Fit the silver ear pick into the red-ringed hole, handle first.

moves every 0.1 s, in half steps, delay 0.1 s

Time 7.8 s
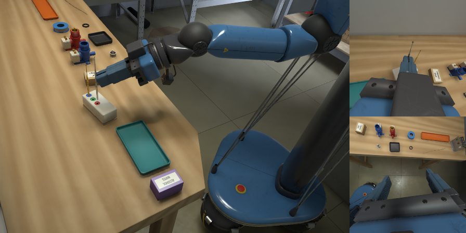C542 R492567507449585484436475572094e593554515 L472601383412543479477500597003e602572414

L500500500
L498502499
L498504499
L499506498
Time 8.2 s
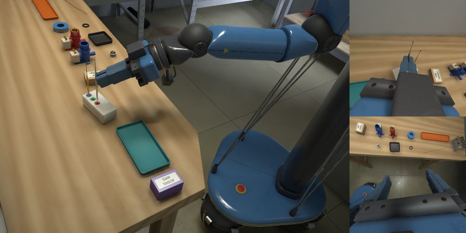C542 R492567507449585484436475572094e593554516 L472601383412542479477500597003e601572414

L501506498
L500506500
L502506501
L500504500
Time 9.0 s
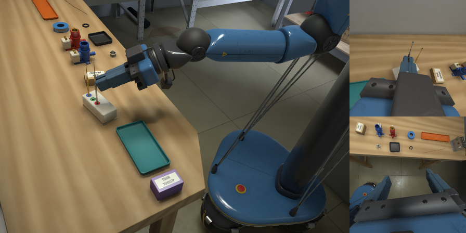C542 R492567507449585484436475572094e593554516 L472604383412542479477500597003e601572414

L500504500
L500506500
L500510500
L500510500
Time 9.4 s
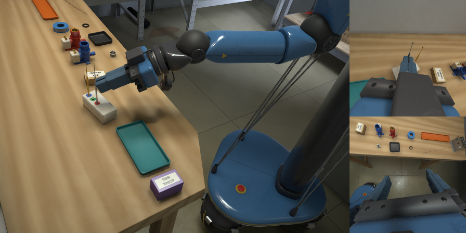C542 R492567507449585484436475572094e593554515 L472605383412542479477500597003e601572414

L500508500
L502510501
L502510501
L500510500
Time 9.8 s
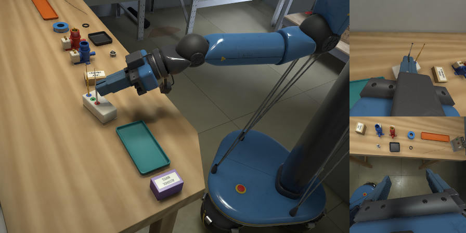C542 R492567507449585484436475572094e593554515 L472608383412542479477500597003e601572414

L500510500
L500510500
L500508500
L502508499
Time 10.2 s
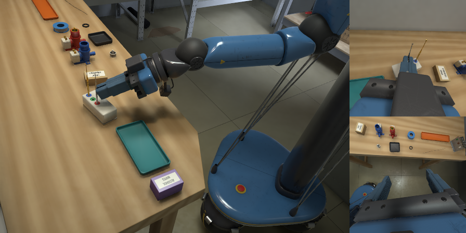C542 R492567507449585484436475572094e593554515 L472610383412542479477500597003e600572414

L502510499
L498500499500500500500
L500500500501500498500
hold
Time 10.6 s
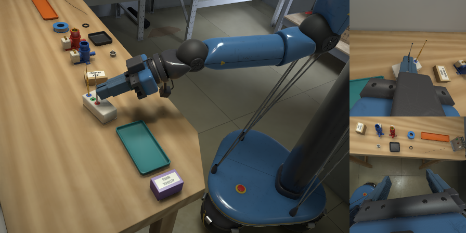C542 R492567507449585484436475572094e593554516 L472610383411541479477500597003e600572414

hold
hold
hold
L500502500501500498515
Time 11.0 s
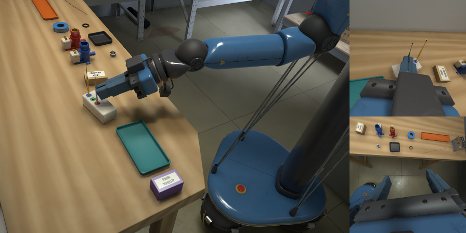C542 R492567507449585484436475572094e593554515 L472610383412542479477500597003e600572414

hold
hold
hold
L500498500
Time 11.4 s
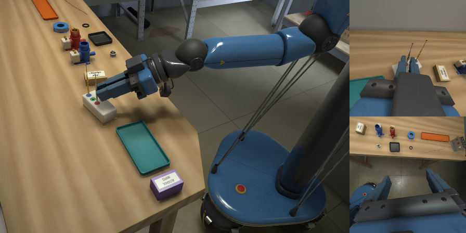C542 R492567507449585484436475572094e593554516 L472610383412542479477500597018e600572414

L506488502
L513476504500500500515
L526462505
L533446507500500500539
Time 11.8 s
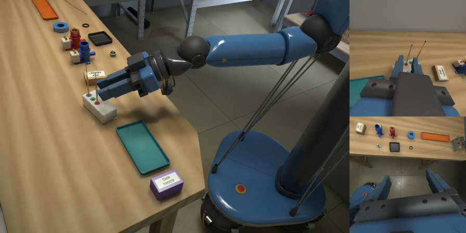C542 R492567507449585484436475572094e593554515 L473608383412543479477500597032e602572414

L539438509
L540434511500500500540
L533444509500500500533
L524458505
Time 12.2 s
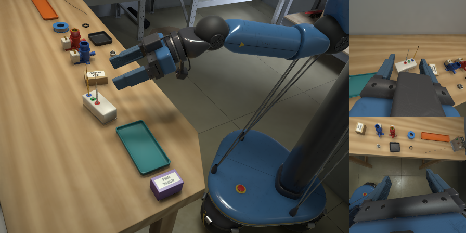C542 R492567507449585484436475572094e593554515 L482595385412543479477500597076e611572416

L512478501
L504492501
hold
hold
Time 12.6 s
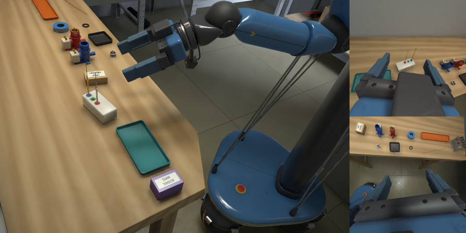C542 R492567507449585484436475572094e593554515 L485589386412543479477500597094e614572417

hold
L500500500
hold
hold
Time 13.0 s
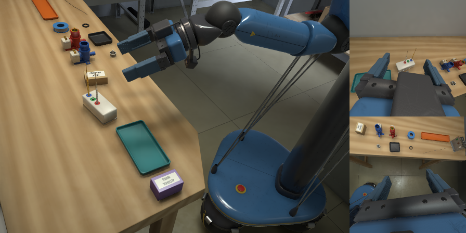C542 R492567507449585484436475572094e593554515 L485589386412543479477500597094e614572417

hold
hold
hold
hold
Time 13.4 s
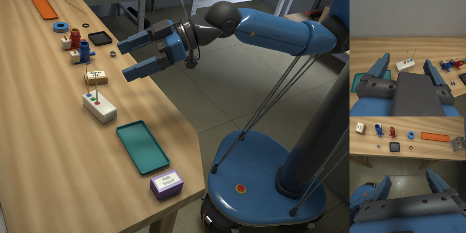C542 R492567507449585484436475572094e593554515 L485589386412543479477500597094e614572417

done
